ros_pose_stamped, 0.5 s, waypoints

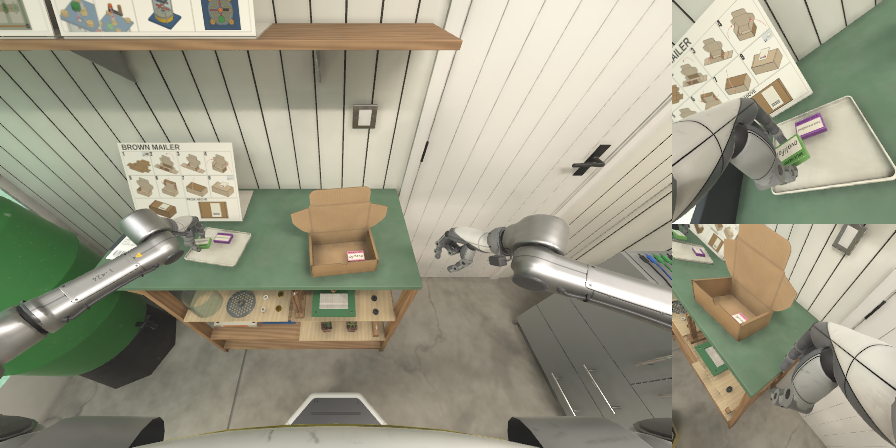R 488 -306 144, -8 16 -98, 91 42 0, 18, tips 15 27 134, 17 75 135, 7 47 80, -11 44 71. L 614 465 65, 1 0 -100, -99 -13 -1, 20, tips 15 -26 134, 17 -77 135, 7 -47 71, -11 -45 63. Base. Head 0 48. Camera 133 0 695, 67 0 -74, 0 -100 0
right_pose: {position: {x: 0.4884, y: -0.3057, z: 0.1437}, orientation: {x: -0.535, y: -0.840, z: -0.046, w: 0.076}}
right_gripper: {position: 0.0176}
right_thumb: {thumb_x: 0.0147, thumb_y: 0.0270, thumb_z: 0.1337}
right_index: {index_x: 0.0168, index_y: 0.0746, index_z: 0.1354}
right_middle: {middle_x: 0.0067, middle_y: 0.0471, middle_z: 0.0797}
right_ring: {ring_x: -0.0108, ring_y: 0.0437, ring_z: 0.0712}
left_pose: {position: {x: 0.6139, y: 0.4650, z: 0.0655}, orientation: {x: -0.751, y: 0.660, z: -0.001, w: 0.003}}
left_gripper: {position: 0.0199}
left_thumb: {thumb_x: 0.0145, thumb_y: -0.0260, thumb_z: 0.1340}
left_index: {index_x: 0.0167, index_y: -0.0768, index_z: 0.1350}
left_middle: {middle_x: 0.0069, middle_y: -0.0475, middle_z: 0.0707}
left_ring: {ring_x: -0.0108, ring_y: -0.0447, ring_z: 0.0627}
base: {forward: 0.0000, left: 0.0000, turn_left: 0.000}
head: {pan: 0.000, tilt: 0.837}

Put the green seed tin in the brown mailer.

right_pose: {position: {x: 0.4885, y: -0.3057, z: 0.1437}, orientation: {x: -0.535, y: -0.840, z: -0.046, w: 0.076}}
right_gripper: {position: 0.0174}
right_thumb: {thumb_x: 0.0148, thumb_y: 0.0269, thumb_z: 0.1339}
right_index: {index_x: 0.0165, index_y: 0.0739, index_z: 0.1345}
right_middle: {middle_x: 0.0066, middle_y: 0.0472, middle_z: 0.0800}
right_ring: {ring_x: -0.0108, ring_y: 0.0437, ring_z: 0.0713}
left_pose: {position: {x: 0.6146, y: 0.4649, z: 0.0801}, orientation: {x: -0.751, y: 0.661, z: 0.000, w: 0.002}}
left_gripper: {position: 0.0049}
left_thumb: {thumb_x: 0.0153, thumb_y: -0.0425, thumb_z: 0.1302}
left_index: {index_x: 0.0184, index_y: -0.0609, index_z: 0.1312}
left_middle: {middle_x: 0.0069, middle_y: -0.0485, middle_z: 0.0677}
left_ring: {ring_x: -0.0108, ring_y: -0.0463, ring_z: 0.0600}
base: {forward: 0.0000, left: -0.0001, turn_left: 0.000}
